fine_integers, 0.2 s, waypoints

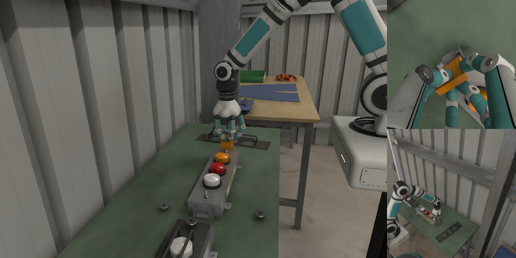R 514 -110 95, -1 0 -100, 0 100 0, 9, tips 0 -12 146, 30 -10 146, 7 10 146, -7 10 146, -29 -10 146. Base. Camera 338 824 490, 29 -89 -35, -95 -30 -4
51397,-10964,9510,-56,-31308,-72,865,0,-1227,14614,2983,-992,14595,723,1007,14598,-675,1029,14579,-2942,-955,14555,0,0,0

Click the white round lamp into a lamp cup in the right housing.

51469,-11018,9023,-239,-31185,-111,0,0,39,13883,1282,-486,13886,103,-378,13753,-64,-464,13677,-1372,-479,13836,13,10,0
